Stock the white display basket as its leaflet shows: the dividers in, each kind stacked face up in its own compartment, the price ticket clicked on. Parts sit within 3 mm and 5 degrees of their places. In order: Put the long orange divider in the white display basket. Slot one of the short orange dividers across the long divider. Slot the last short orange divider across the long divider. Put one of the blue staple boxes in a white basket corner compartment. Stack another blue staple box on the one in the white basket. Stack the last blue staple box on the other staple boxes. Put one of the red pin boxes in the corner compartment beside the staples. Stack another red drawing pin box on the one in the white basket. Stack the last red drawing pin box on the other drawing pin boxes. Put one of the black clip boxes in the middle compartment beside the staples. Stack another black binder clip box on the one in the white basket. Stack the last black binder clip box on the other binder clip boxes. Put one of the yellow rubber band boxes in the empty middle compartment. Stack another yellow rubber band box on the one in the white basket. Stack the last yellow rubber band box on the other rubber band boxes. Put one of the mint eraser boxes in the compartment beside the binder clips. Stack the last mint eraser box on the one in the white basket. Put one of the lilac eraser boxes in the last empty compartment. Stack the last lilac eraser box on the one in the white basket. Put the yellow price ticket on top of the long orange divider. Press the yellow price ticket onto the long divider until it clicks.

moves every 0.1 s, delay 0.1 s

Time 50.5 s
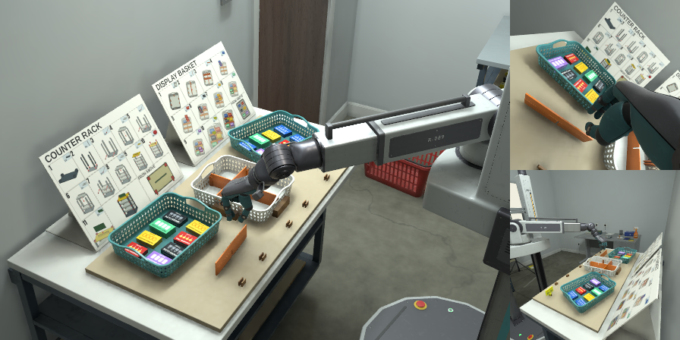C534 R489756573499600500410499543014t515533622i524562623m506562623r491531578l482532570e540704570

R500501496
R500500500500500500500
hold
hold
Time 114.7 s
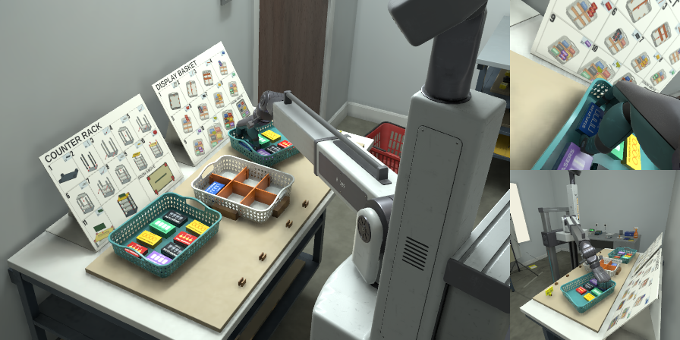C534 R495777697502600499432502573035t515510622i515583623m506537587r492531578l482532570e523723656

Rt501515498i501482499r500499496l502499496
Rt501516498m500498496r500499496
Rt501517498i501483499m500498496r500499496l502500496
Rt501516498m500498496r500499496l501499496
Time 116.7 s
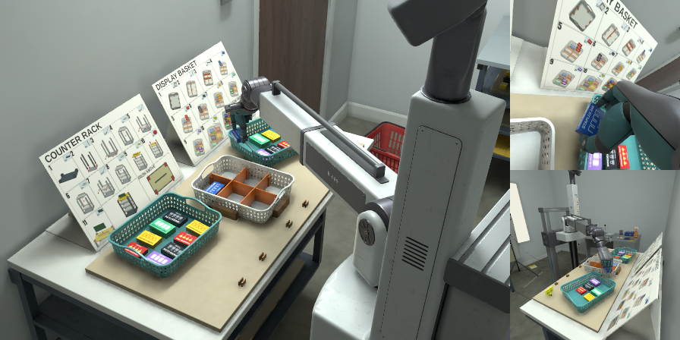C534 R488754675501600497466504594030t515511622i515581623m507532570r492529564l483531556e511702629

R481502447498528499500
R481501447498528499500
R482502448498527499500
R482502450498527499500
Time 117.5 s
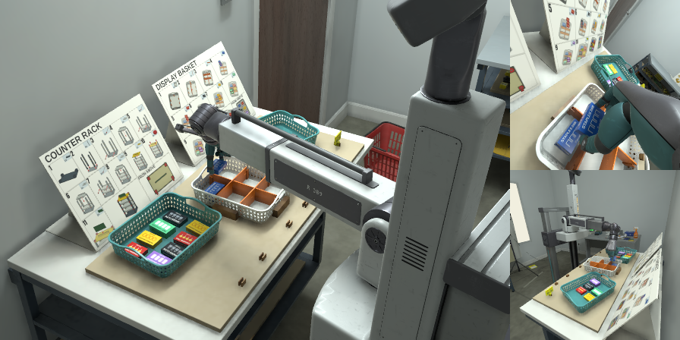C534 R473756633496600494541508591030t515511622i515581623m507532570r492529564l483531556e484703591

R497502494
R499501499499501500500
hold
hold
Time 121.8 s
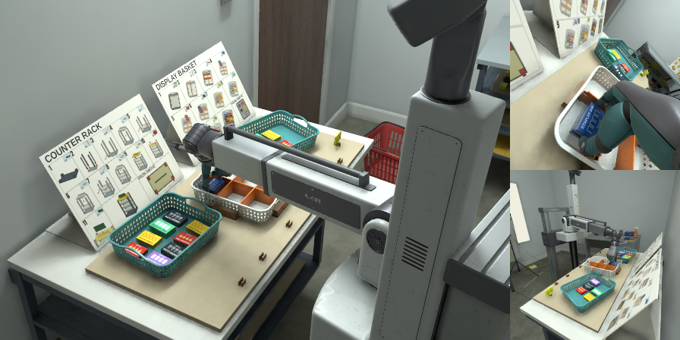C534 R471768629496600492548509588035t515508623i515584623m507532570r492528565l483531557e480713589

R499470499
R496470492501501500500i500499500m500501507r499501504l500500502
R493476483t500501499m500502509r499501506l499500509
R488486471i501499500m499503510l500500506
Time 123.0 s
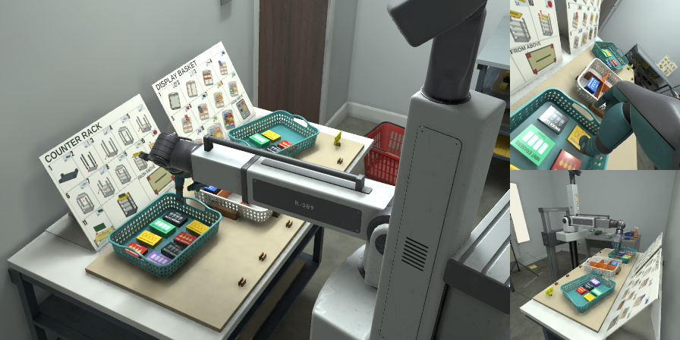C534 R457753594498600497550504586037t515509622i515586622m506536586r492532578l482532569e467702555

R488506472500500500500
R492505482
R496504490500500500500
R498502496
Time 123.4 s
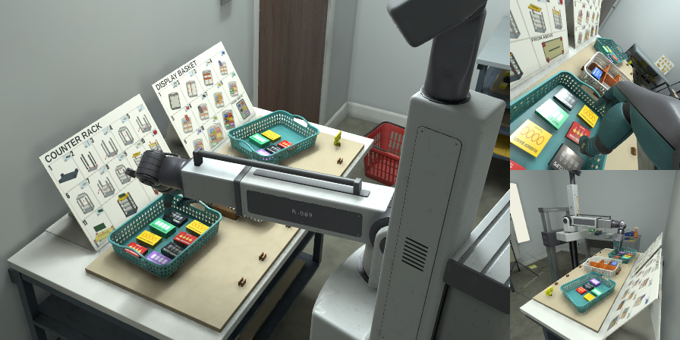C534 R450756579498600498551502586037t515509622i515586622m506536587r492532578l482532570e463704544

hold
hold
hold
R500500501
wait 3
R500504501t501502500i500492500
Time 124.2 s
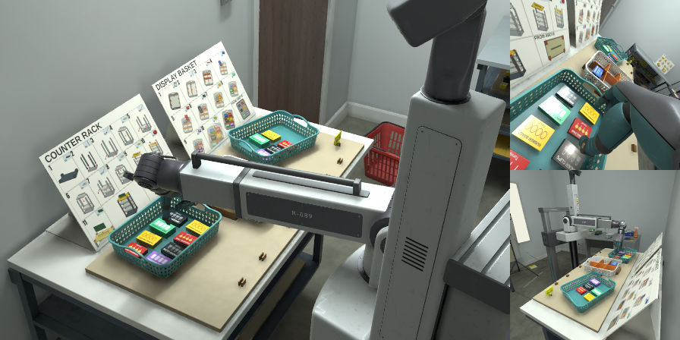C534 R450757577498600498551503586037t515509622i515586622m506536587r492532578l482532570e462704543

R501509502t501506500i500490500
R501513502t500509500i499491500
R501514502t500509500i500495500
R501515501t500507500
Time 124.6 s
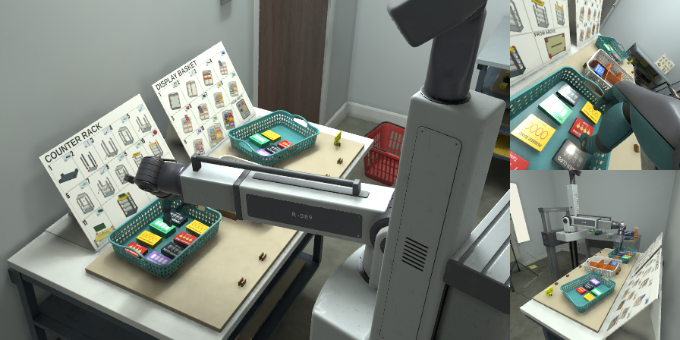C534 R450759578498600498551503586030t515512622i515578623m506536587r492532578l482532570e462707543

R501515501t500498500i500496500m500500499r500499499l501500500
R501515501500499500500t500494500i500501500m500499500r499500500
R501515502t500498500i500500501m500500501
R501515502t500502500m500500501l500500501
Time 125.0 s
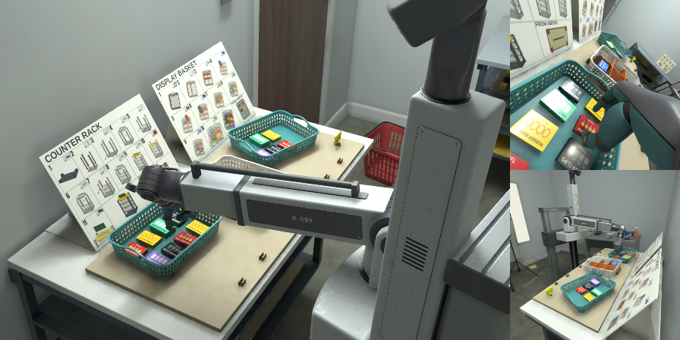C534 R450766578498600498551502586022t515518622i515573623m506536586r492531578l482532570e463713543

R500516501
R500515501t500504500
R500514501
R501513501
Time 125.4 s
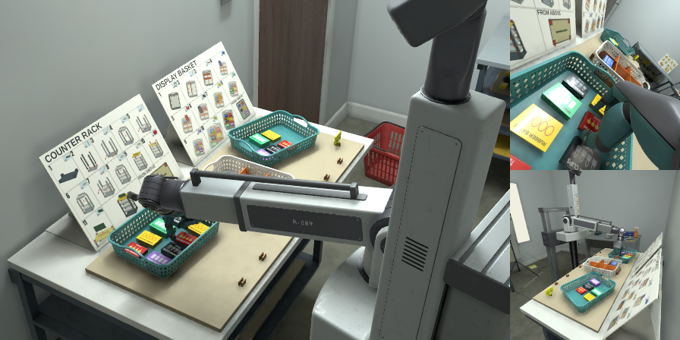C534 R450773578499600498550502587022t515518622i515574623m506536587r491532578l481532571e463718543

R500510501
Rt500501500i500501500
R500501501
hold
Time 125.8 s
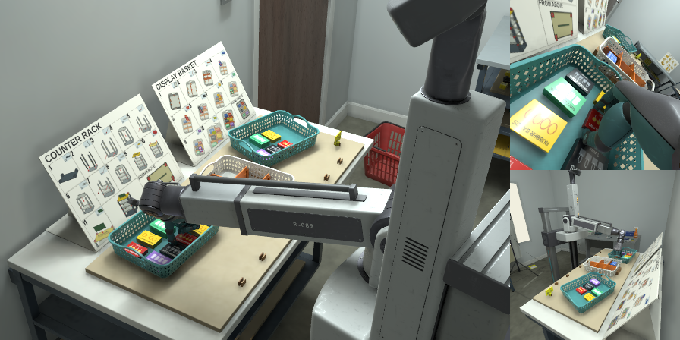C534 R450777578499600498550502587020t515520622i515574623m506536587r491532578l481532571e462722543

hold
Rt500503500i500490499
Rt500505500i500488499
Rt500501500i500494500
Rt501508498i501491499m500500498r500499498l501500499
Rt501515497i502486498m500498496r501499496l502499497
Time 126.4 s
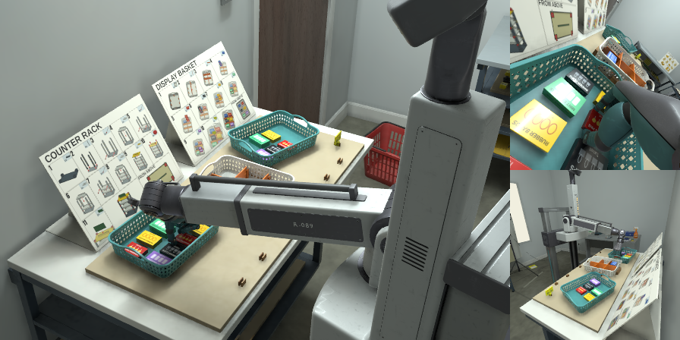C534 R450777578499600498550502587019t515520622i515571623m506536587r491532578l481532571e463722543

Rt501518495i502482497m500498496l502499496
Rm500498496r500499496l502500496
Rt501518496m500498496r500499496l502500496
Rt501517496m500498496r500499496l501500496
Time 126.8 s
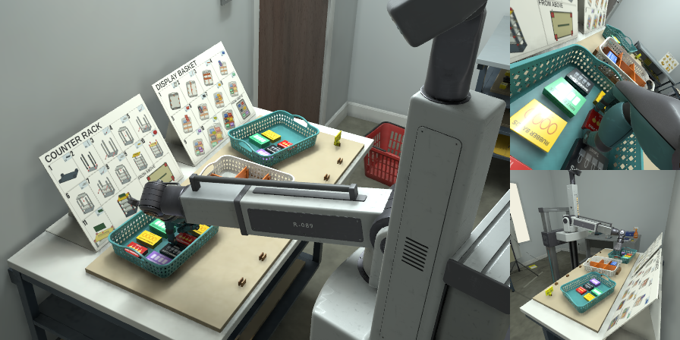C534 R450777578499600498550502587017t515520622i515570623m506534582r492531574l483531566e462722543

Rm500499496r500499496l501499496
Rm500499496r500499496l501499496
R500497501m500499496r500499496l501500496
R500491501m500499496r500499496
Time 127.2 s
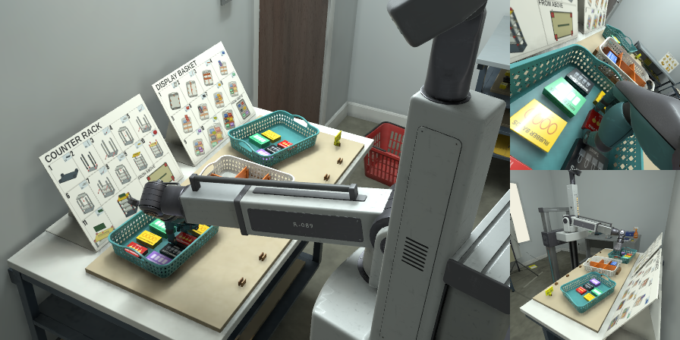C534 R450777578499600498550502587016t515520622i515570623m506533578r492529570l483530561e463722543

R500479501m500499496r500499496
R500465501m500499496r500500496l500500498
R501458502
R502457504500502500500m500500497r500500497
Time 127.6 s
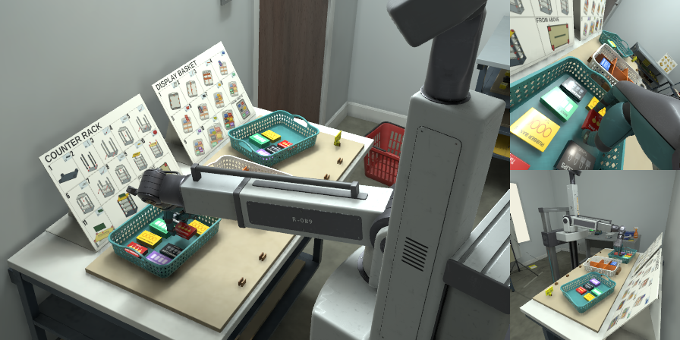C534 R450766578498600498550502587015t515520622i515570623m507532573r492529566l483531557e463714543

R506464512501508501500
R512476526503516504500
R517487538505522506500
R521495546507527506500
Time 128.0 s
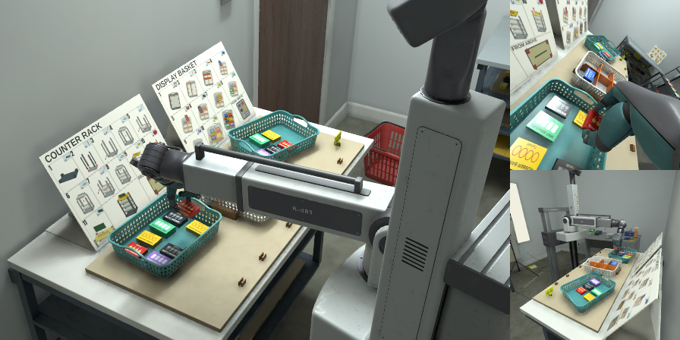C534 R453753583495600501560502580015t515520622i515570623m507532571r492528565l483530556e464701548

R522499549508530506500
R522501549509531506500
R522501549509531504500
R522501549510531503500
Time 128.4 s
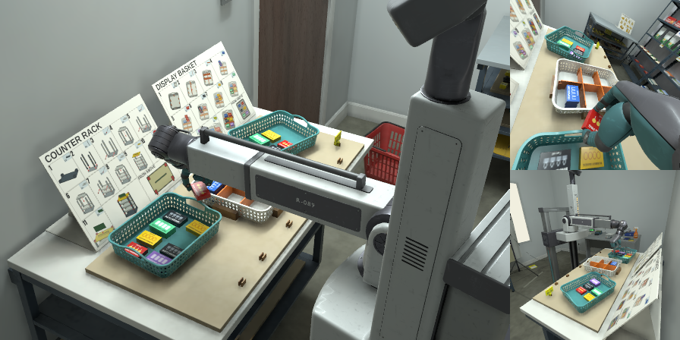C534 R462752604489598515588503547015t515520622i515570623m507532571r492528565l483530556e466702566

R521502549511531502500
R521502549511530501500
R520501549510530499500
R520501549510530498500
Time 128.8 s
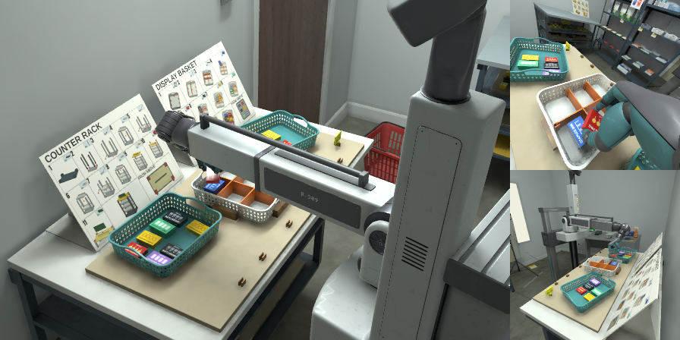C534 R473752628499593536600502497015t515520622i515570623m507532571r492528565l483530556e465704588

R518502545510528498500
R515503538508523498500
R511502528506517498500
R507502518504511498500
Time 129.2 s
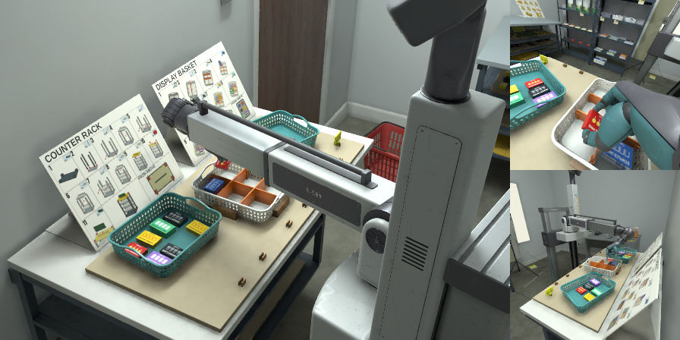C534 R481753647517588544592502460015t515520622i515570623m507532571r492528565l483530556e463708612

R504501510502506498500
hold
R500500501
hold
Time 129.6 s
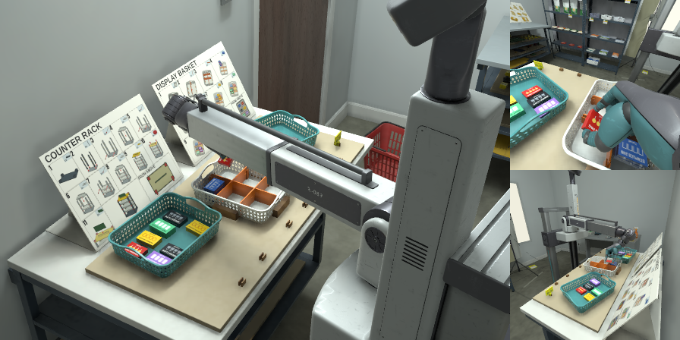C534 R483753650523586545588502453015t515520622i515570623m507532571r492528565l483530556e462710619

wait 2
R500506500
R501512499500501499500
R501521499
R500527499501501499500
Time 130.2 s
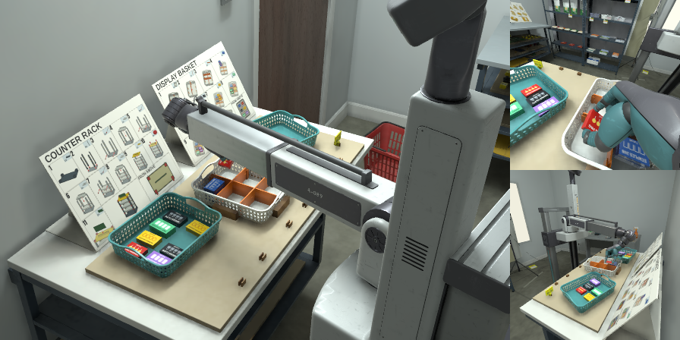C534 R483756650523586545588501452015t515520622i515570623m507532571r492528565l483530556e462712619

R500529499501501499500
R500527500
R500520500
R500513500
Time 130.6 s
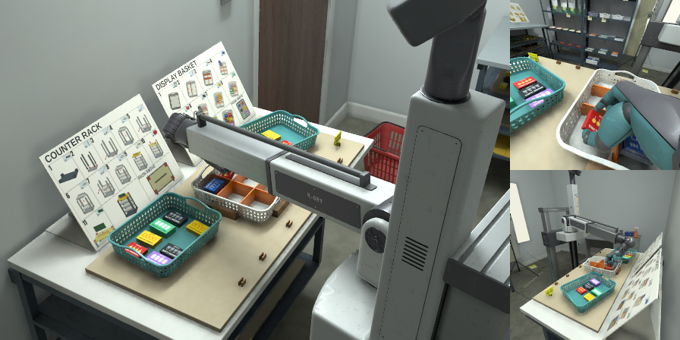C534 R483768650525585546587500451015t515520622i515570623m507532571r492528565l483530556e461723619

hold
hold
hold
hold
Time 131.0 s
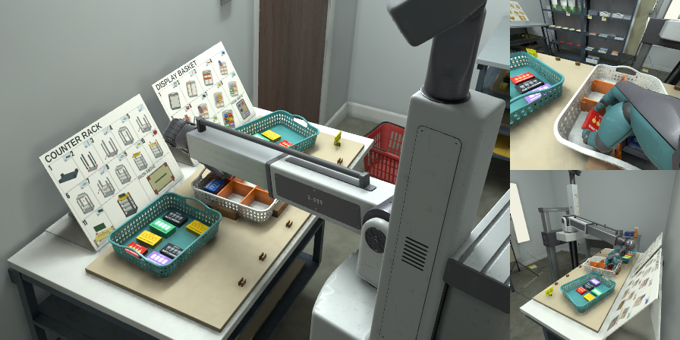C534 R483771650525585545587500451015t515520622i515570623m507532571r492528565l483530556e461726619

R500501501t500513497i502487498
Rt500504499i501496499
R500501500t500499500i500501500r500500501
R500501500r500500501
R500502500r500500499
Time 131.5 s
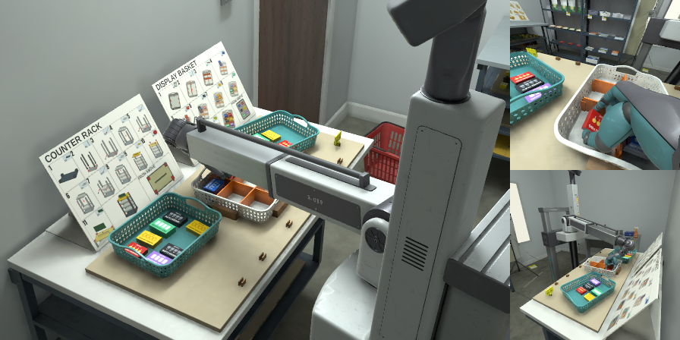C534 R483772650525586545587501451017t514519622i515571623m507532571r492528565l483530556e461726619

Rt500499500i500501500r500500499
Rt500497500i500502500
Rt500495500i500504500
Rt500497500i500503500
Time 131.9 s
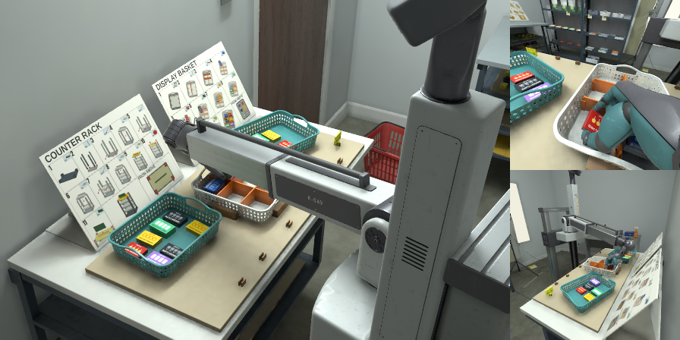C534 R483772649525586545587501451020t514518622i515573623m507532571r492528565l483530557e461727619

R500500501
hold
R500499501
Rt501496500i500503500
R500499501i500504500
hold
R499499501t500495500i499505500
Rt500494500
Rt500493500i499505500
R500499500
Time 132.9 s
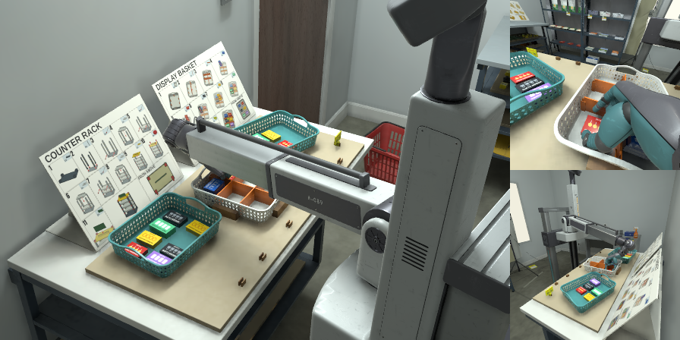C534 R483772650525586545587501451019t515518621i515573623m507532571r492528565l483530557e461726619

R500493500t500491500i499506500
R500485500i499507500
R500473500t501492500
R500465500499498501500t501495500i500506500
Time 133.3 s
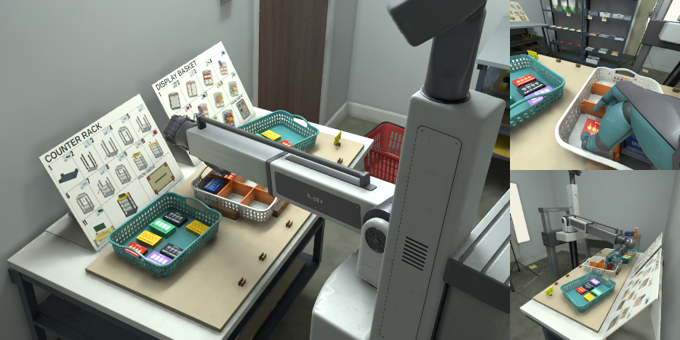C534 R483769650525586545587501451023t515516621i514575623m507532571r492528565l483530557e461724619

R499469497495489503500t500503500i500501500m500501503r500500503l500500502
R497478494490478506500t500507501i501498500m500501506r499501506l500500505
R494489491486468508500t500507501i501497500m500500509l499501510
R493497489482462508500t500505500i501497500m500503510l499501507
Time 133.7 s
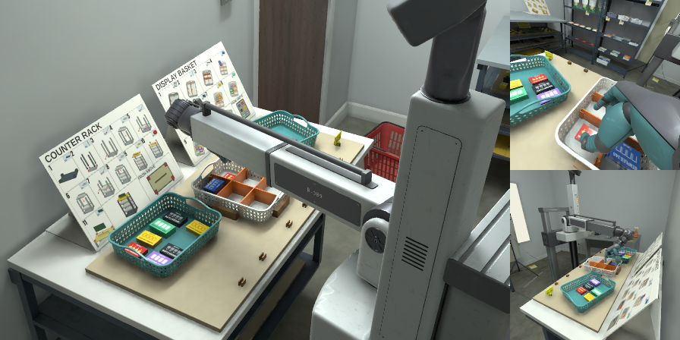C534 R481755648509591540596503473025t515515622i515578623m507532575r492529569l483530560e465710615

R492501489480460506500t500503500i500498500r500502505
R491503491480461503500m500502504r500502505l500501502
R491506492482465501500m500501503r500501503l500501502
R492507494486471499500m499501503r500501503l500501505
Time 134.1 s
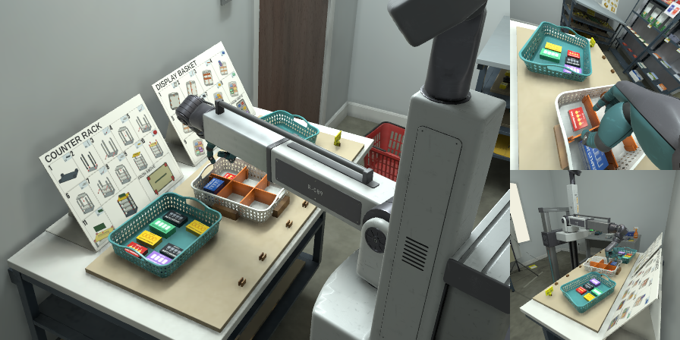C534 R477757642487599510595510528022t515519622i515576623m507535583r492531575l482531566e474704607

R495506496490480499500m499501503
R497504497494488499500m500501502
hold
R499501500499499500500
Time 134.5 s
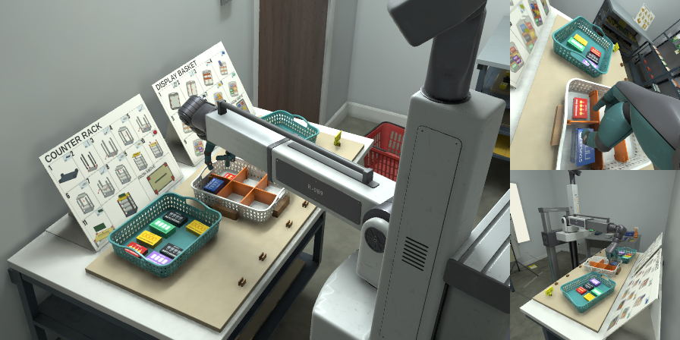C534 R475759639488599493585514551022t515519622i515576623m506536586r492532578l482532570e475704607

hold
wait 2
Rt504502500i500502500m500501501
Rt528516499i500521497m499507514r499502507l500501502
Rt548537487i504544487m496548536r496523531l497506514
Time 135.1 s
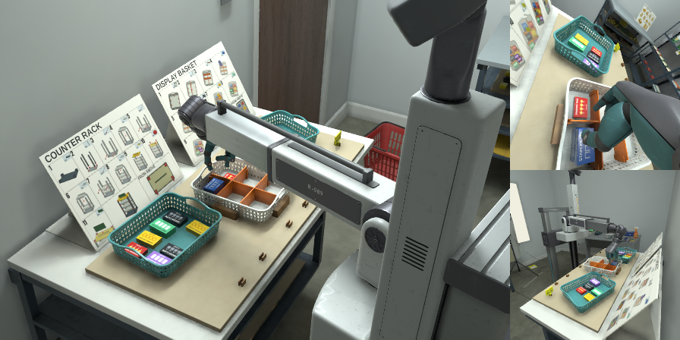C534 R475759639488599493585514551022t515519622i515576623m507536587r492532578l482532570e475704607

Rt547556470i506552477m494591524r492569538l487537532
Rt520564458i508539476m499596499r492596513l480568523
Rt492553463i508520484m502563481r495584485l482575499
Rt483531477l489550483
